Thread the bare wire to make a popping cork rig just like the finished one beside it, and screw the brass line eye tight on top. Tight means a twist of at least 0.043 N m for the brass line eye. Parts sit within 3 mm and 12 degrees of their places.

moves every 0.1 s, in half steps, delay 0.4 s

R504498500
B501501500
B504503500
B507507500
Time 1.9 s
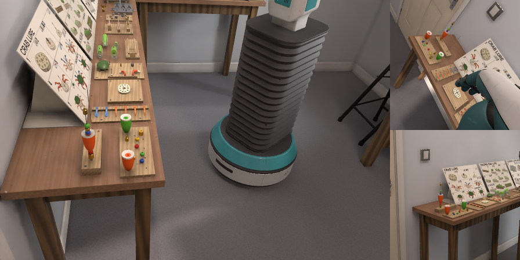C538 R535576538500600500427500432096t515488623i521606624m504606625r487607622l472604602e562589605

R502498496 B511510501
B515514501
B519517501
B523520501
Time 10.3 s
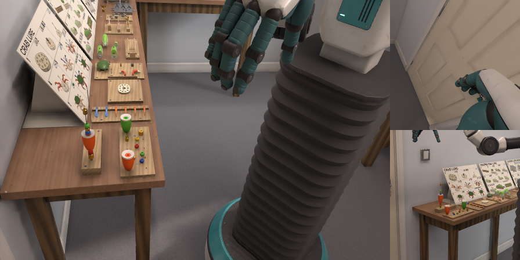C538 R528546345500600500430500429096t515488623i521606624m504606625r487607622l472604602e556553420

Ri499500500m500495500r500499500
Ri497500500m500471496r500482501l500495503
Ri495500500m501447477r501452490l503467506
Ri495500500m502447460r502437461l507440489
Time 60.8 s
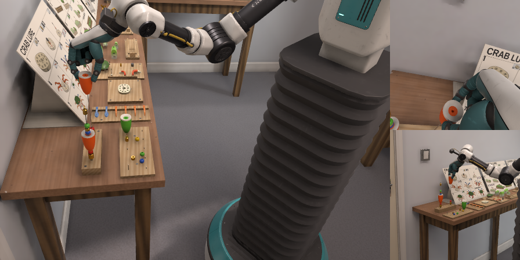C538 R441613445495597475401499517017t515525624i515569625m506545562r490543556l478542551e531602490

R506574502
R506566502
R504558502
R502544500
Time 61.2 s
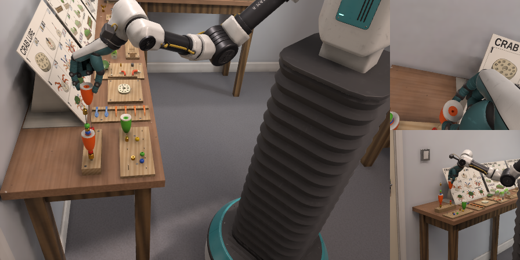C538 R441627445496597475401500517017t515525624i515569625m506545562r490543556l478542551e535605491

R502530500
R504514500
hold
hold
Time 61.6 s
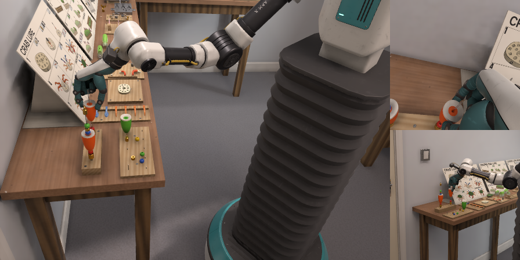C538 R442638445496597475401500517017t515525624i515569625m506545562r490543556l478542551e538608492

hold
hold
hold
Rt500505499i501495499
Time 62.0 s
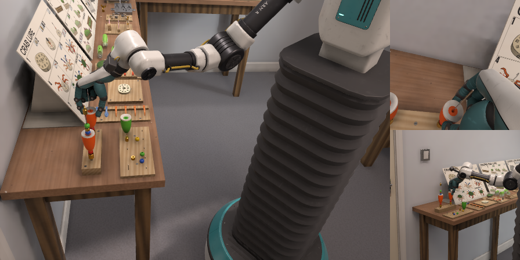C538 R442642445495597475401500517017t515525624i515569625m506545562r490543556l478542551e539608491

Rt500499500i500499500
Rt500498500i500502500
R502496500t500496500i500504500
Rt500492500i500508500m500499503r500499502l500499501
Rm500499507r500496503l501497503
Rt500496500i500504500m500498507r500499505l500499504
Rm500499507r500499504l500499503
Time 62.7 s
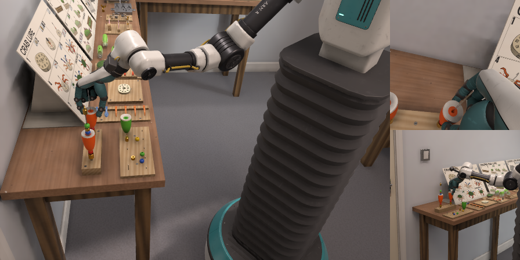C538 R442642445495597475401500517021t515523625i515571625m506545562r490543556l478542551e539608491

R506492508m500500505r500501505l501500506
R509484522m500501504r500499505
R522474537r500499504
R542468544r500500502
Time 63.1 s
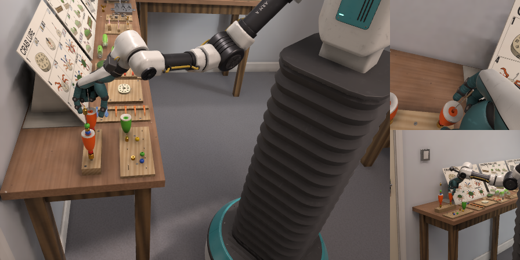C538 R442642445495597475401500517029t515516625i515578625m506543570r490541560l478540554e539608491

R569476529500496500500r500500501
R588494498500490500500
R596518464500480500500
R589538444500472500500
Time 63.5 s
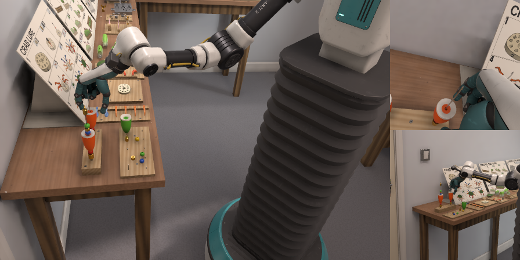C538 R444639450495597475401499517029t515516625i515578625m506544574r490540565l479539559e540609500

R577550435500466500500
R567556429500466498500
R557554433498468498500
R551552438498470500500
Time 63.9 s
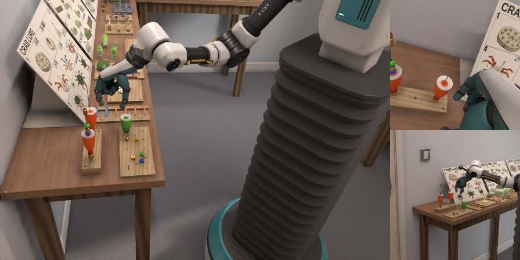C538 R461640449497597475400499508029t515516625i515578625m506544574r490540566l479540559e551615505

R544544450500474500500
R536534460500478500500
R528526467500484500500
R521518475498488500500
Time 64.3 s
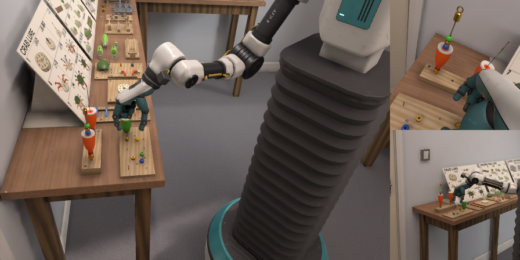C538 R473651435503597475401500486029t515516625i515578625m506544574r490540566l479540559e561620497

R515510483
R508502492500496500500
R504498498
hold
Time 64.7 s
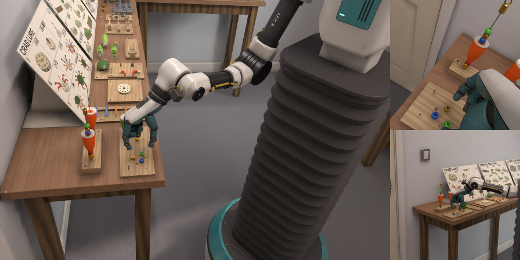C538 R480658428507597475404500472029t515516625i515578625m506544574r490540566l479540559e565621493

hold
hold
Rt500506500i500494500
R500500496t500502500i500498500
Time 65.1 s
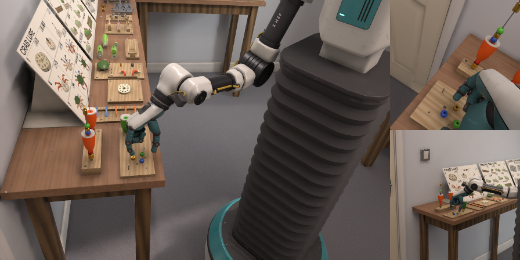C538 R481659426507597475405500470029t515516625i515578625m506544574r490540566l479540559e566621492

R498504492500502500500t501507499i501494499m500500499r500500499l500500499
R498506490t500505500i500495500m500500501r500500501l500499500
R498506492
R500506492t500503500m500500501r500500501l500500501
R500506494t500504500i500495500
R502508494t500503499m500500499r500500499
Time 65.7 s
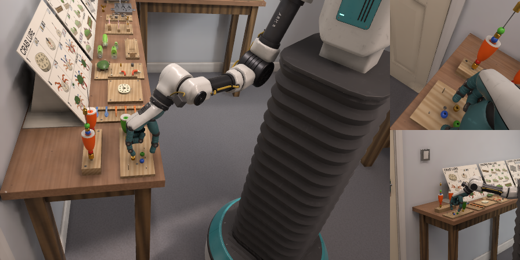C538 R480660426507597475404500471022t515522624i515573625m506544574r490540565l479540559e566621491

R502508496t500502500
R502508498t500504499i500496499l500500499
R502508500t500498500i500499500l501500500
R502508502t500503499i500496499l500500499
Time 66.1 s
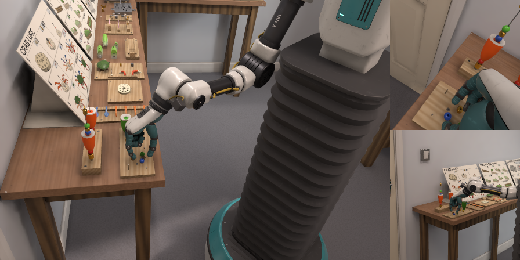C538 R480662424507597475404500471013t515527624i515567625m507543574r490540566l479539560e566621490

R502506500t500498501i500502501m500500501r500500501l500500501
R502504500t500503500i500497500m499500500r499500500l500500499
R502504500t500499501i500502501m500500501r500500501l500500501
R502504500i500501500
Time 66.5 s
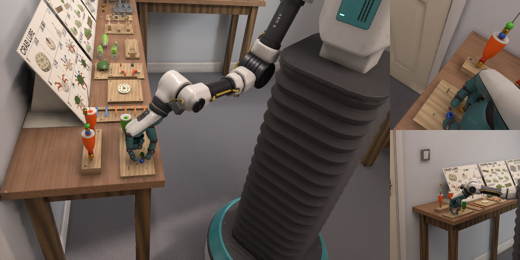C538 R480664424507597475404500471011t515528624i515565625m507543574r490540566l479539559e566621489

R502504500
hold
R502496500
Rl500500499
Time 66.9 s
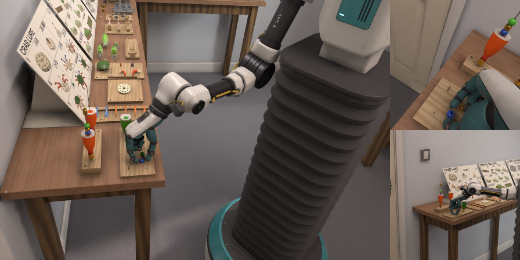C538 R480665424507597475404500471010t515529624i515564626m506543574r490540566l479539560e566621490

hold
R502498498
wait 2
Rt500506500i500495500
hold
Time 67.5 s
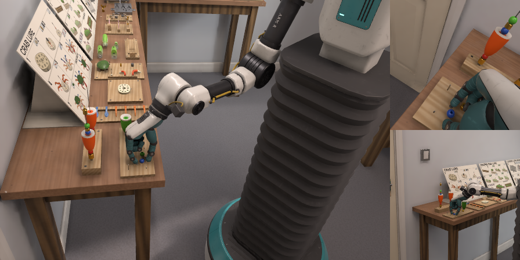C538 R480666424507597475404500471012t515528625i515565625m507543575r490540566l478539559e566621490

Rt500506500i500495500
Rt500505500i501494500
Rt500505500i501495500
Rt500502499i500498499
Rt500506498i500495498m500500498r500500498l501500499
Rm500500497r500500497l501500497
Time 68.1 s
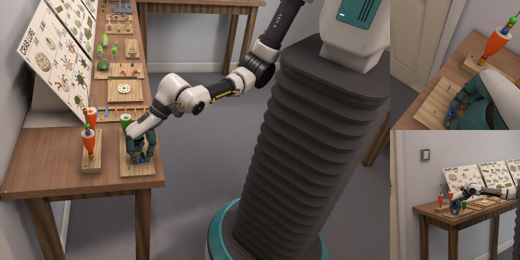C538 R480665424507597475404500471003t515534625i516560626m507543575r490540566l478539559e566621489

Rt500507498i501494498m500500497
Rm500500497r500500497
Rm500500497r500500497l500501498
hold
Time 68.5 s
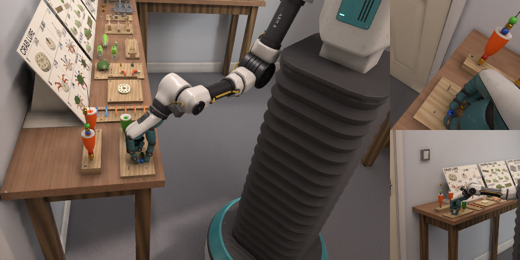C538 R480666424507597475404500471002t515535625i516559626m507544573r490540565l479539558e566621489

Rm500500497r500501498l500501498
hold
R502494500
R502488498
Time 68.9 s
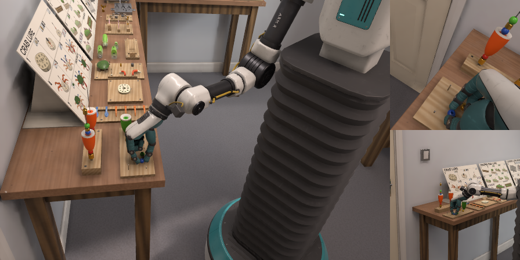C538 R480666424507597475404500471002t515535624i516559625m507544569r491540561l479540555e566621489

R500478500
R496464502
R485446513500502500500
R471428525500506500500
R458416536500514500500
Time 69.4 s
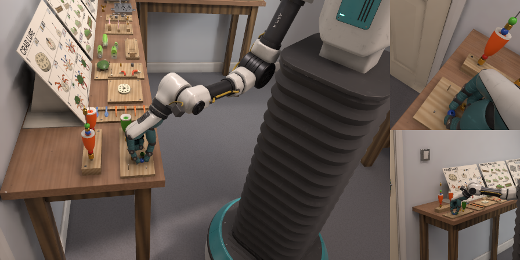C538 R480664424507597475404500471002t515535624i516558625m507544568r491541560l479541554e566621490

R450410544500522500500
R446406548500530500500
R442402547500532500500
R442402547500532500500
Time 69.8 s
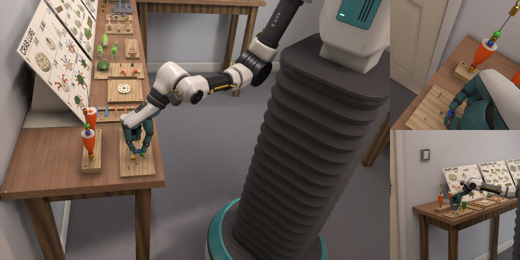C538 R476654427506597475404499474001t515535624i516558625m507544568r491541560l479541554e560620493

R440406545502532500500
R438414541502530500500
R434428537502528500500
R439448529500520500500t502506499i501495499r499501499
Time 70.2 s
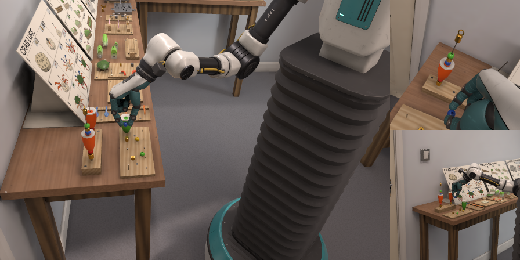C538 R463634438501596474400500495001t515535624i516558625m507544568r491541560l479541554e549615497

R443464525500514500500
R453480518
R465488510
R480494505
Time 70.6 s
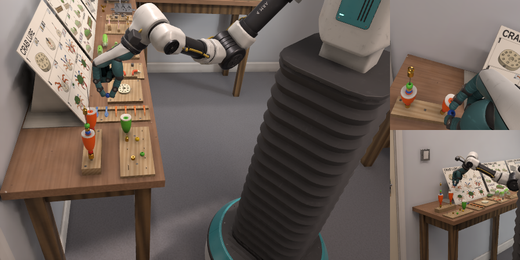C538 R450620446496597474401500514001t515535624i516559625m507544568r490541560l479541554e537607497

hold
hold
hold
R504496498
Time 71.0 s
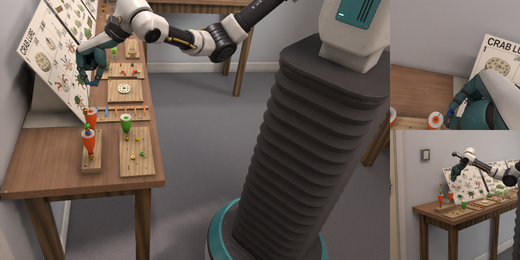C538 R443618448496597474401500516001t516535625i516559626m507544568r490542560l479541554e532603496

R502496494
R500496490
R501496488
R501498488
R502500490
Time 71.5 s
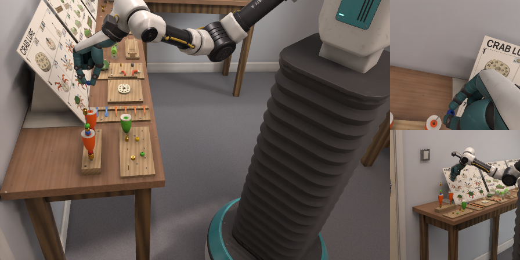C538 R442618448496597475401500516001t516535625i516559626m507544568r490542560l479541554e532603495

R502500492
R502502494t499505498
R502504498
R502508500
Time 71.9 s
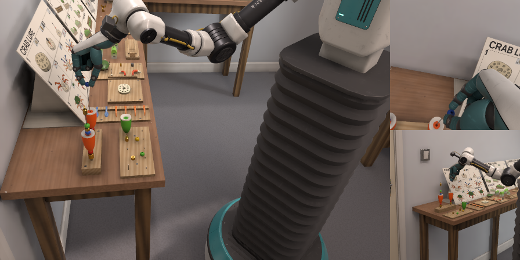C538 R441618446496597475401500516001t516535625i516559626m507544568r490542560l479541554e532603492

R502508500
R504508500
R506508500
R504508500
